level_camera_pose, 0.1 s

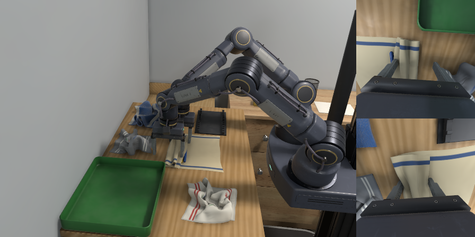R 23 690 1160, 0 100 0, 99 0 -13, 67. L -23 680 1043, 0 100 0, -99 0 14, 95. Base. Camera 706, 1 46 89, 100 -2 0
R506672540500600500599500487067 L494670511500600500401500514095 B500500500

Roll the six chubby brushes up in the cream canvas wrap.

R506673540500600500599500487067 L495670511500600500401500514095
